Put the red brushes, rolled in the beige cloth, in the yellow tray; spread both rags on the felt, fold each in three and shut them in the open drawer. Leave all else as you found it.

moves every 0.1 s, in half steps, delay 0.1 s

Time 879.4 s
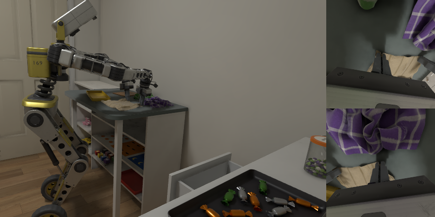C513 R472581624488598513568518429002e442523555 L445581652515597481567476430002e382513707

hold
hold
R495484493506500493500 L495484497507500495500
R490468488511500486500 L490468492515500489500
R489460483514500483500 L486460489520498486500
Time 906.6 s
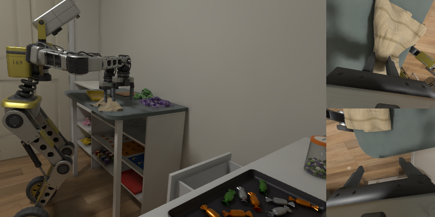C513 R451562560500600500577500564100e412513499 L421575603500600500421500439028e383513665

hold
L500500500500500500503
L500500500500500500490
L500504500500500500490
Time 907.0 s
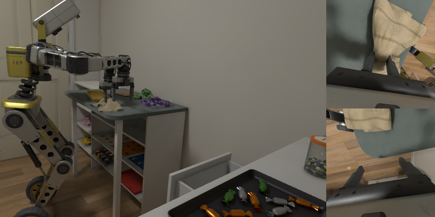C513 R451562560500600500577500564100e412513499 L421575603500600500421500439031e383513664

L500506500500500500490
L500504500500500500490
hold
hold
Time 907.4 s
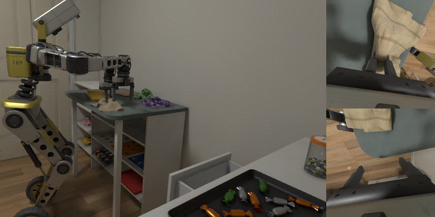C513 R451562560500600500577500564100e412513499 L421576603500600500421500439020e383514664

L500500500500500500490
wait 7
L502498502
L505494503
L507490506
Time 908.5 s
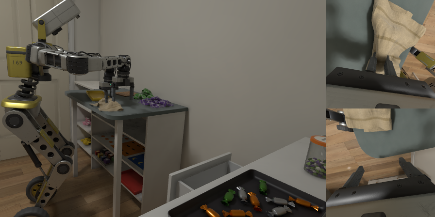C513 R451562560500600500577500564100e412513499 L421576603500600500421500439020e383514664

L507488506
L507490506
L505490505
L507488506
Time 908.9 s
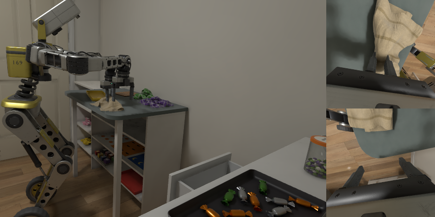C513 R451562560500600500577500564100e412513499 L423574605500600500421500439020e383513665

L508488508500502500500
L508488510
L508488510
L508486508500502500500
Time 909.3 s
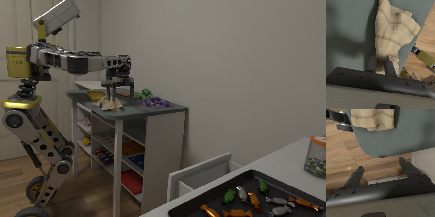C513 R451562560500600500577500564100e412513499 L424571606500600500421500439020e383511665

L508488508
L507492506
hold
hold
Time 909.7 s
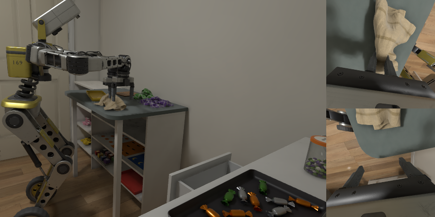C513 R451562560500600500577500564100e412513499 L426569608500600500420500440020e383510666

L498500500
hold
hold
R502496509 L500486510503500497500
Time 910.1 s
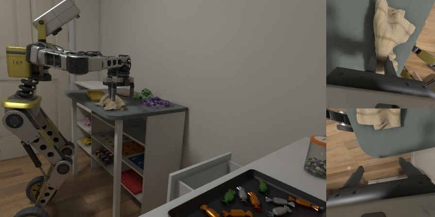C513 R451562560500600500577500564100e412513499 L426569608500600500420500440020e383510666

R503490515 L500472518505502495500
R504486519 L502464521505502495500
R504488521 L502466519505502495500
R504490521 L502466521506500493500
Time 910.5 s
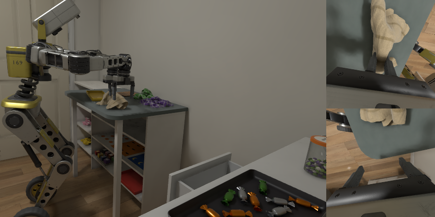C513 R451560562500600500577500564100e413512502 L426564611503600503419504441020e382507668

R504490521 L499468524506502493500
R495492530505502503500 L491476539506502493500
R485494540510504508500 L484486556508504492500e478478546
R480498545512504511500 L479492565508504492500
